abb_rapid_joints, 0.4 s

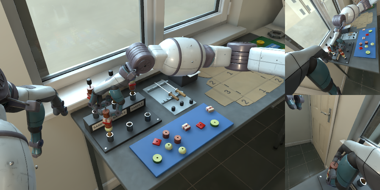R joints 97 23 -69 95 61 -64 46, 765 149 950, -16 30 -94, 88 47 -1, 10, tips 25 36 133, 26 77 135, 9 56 79. L joints 95 67 -43 99 102 -83 -27, 693 384 1116, 0 0 -100, -54 84 0, 119, tips 22 14 152, 30 -130 154, 6 -130 154. Torso joints 415. Base. Camera 207 548 1576, 53 -57 -62, -75 -66 -3
T_ROB_R: MoveAbsJ [97.5,23.3,-68.7,95.4,61.0,-63.6,45.9], vmax, fine, tool0;
T_ROB_R: g_MoveTo 10.3;
T_ROB_R: Set_thumb [24.6,35.7,133.1];
T_ROB_R: Set_index [26.4,76.9,135.1];
T_ROB_R: Set_middle [8.7,55.9,78.7];
T_ROB_L: MoveAbsJ [94.5,67.3,-42.9,99.5,102.2,-82.7,-27.4], vmax, fine, tool0;
T_ROB_L: g_MoveTo 119.0;
T_ROB_L: Set_thumb [21.5,13.5,151.9];
T_ROB_L: Set_index [29.9,-129.7,153.6];
T_ROB_L: Set_middle [5.8,-130.2,154.5];
Set_torso [415.0];
Set_base [0.0,0.0,0.0];

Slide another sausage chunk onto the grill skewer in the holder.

T_ROB_R: MoveAbsJ [97.0,23.3,-68.8,95.3,60.7,-63.3,45.8], vmax, fine, tool0;
T_ROB_R: g_MoveTo 0.0;
T_ROB_R: Set_thumb [24.5,39.7,131.6];
T_ROB_R: Set_index [27.3,71.3,132.8];
T_ROB_R: Set_middle [8.7,55.9,78.6];
Set_base [-0.1,0.1,0.0];
